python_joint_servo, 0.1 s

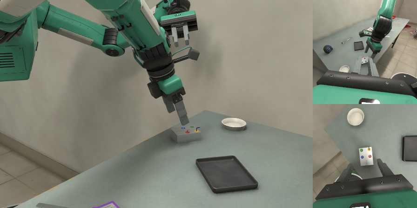R joints -48 118 27 128 -110 45 63, 503 -333 76, 36 8 -93, 10 -99 -5, 76. L joints 64 7 -52 85 -82 68 -53, 565 -184 246, -22 -87 -45, -92 34 -19, 20. Torso joints 581. Camera 209 -1146 408, 26 91 -33, 96 -28 0
right.servo_j([-0.833, 2.062, 0.465, 2.234, -1.927, 0.792, 1.101])
right.gripper.move(0.076)
left.servo_j([1.118, 0.117, -0.916, 1.491, -1.428, 1.194, -0.917])
left.gripper.move(0.020)
torso.move(0.581)

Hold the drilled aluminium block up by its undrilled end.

right.servo_j([-0.897, 2.131, 0.471, 2.204, -1.908, 0.812, 1.152])
